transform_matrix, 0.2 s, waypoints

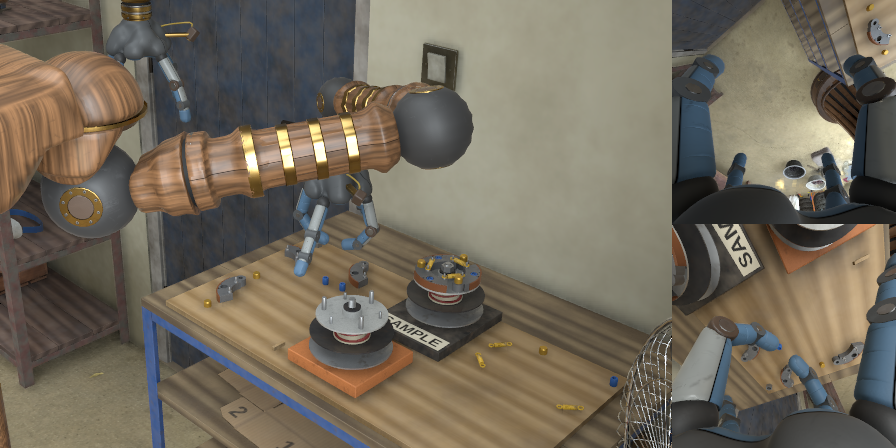R 621 -303 138, -1 1 -100, -8 100 1, 26, tips 0 -23 163, 144 0 159, 0 23 162, -145 0 159. L 665 187 312, 0 0 -100, 0 -100 0, 195, tips 0 110 179, 110 0 179, 0 -110 179, -110 0 179. Camera -689 -1043 900, 79 44 -43, 50 -87 2
right matrix: -0.997 -0.083 -0.009 0.621 -0.083 0.997 0.005 -0.303 0.009 0.006 -1.000 0.138; gripper: 0.026; thumb: 0.000 -0.023 0.163; index: 0.144 0.000 0.159; middle: 0.000 0.023 0.162; ring: -0.145 0.000 0.159
left matrix: 1.000 0.000 -0.002 0.665 0.000 -1.000 0.004 0.187 -0.002 -0.004 -1.000 0.312; gripper: 0.195; thumb: 0.000 0.110 0.179; index: 0.110 0.000 0.179; middle: 0.000 -0.110 0.179; ring: -0.110 0.000 0.179

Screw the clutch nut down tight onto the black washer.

right matrix: -0.984 -0.178 0.007 0.663 -0.178 0.984 0.003 -0.271 -0.007 0.002 -1.000 0.126; index: 0.146 0.000 0.157; ring: -0.146 0.000 0.157
left matrix: 1.000 0.000 -0.002 0.665 0.001 -1.000 0.002 0.187 -0.002 -0.002 -1.000 0.312
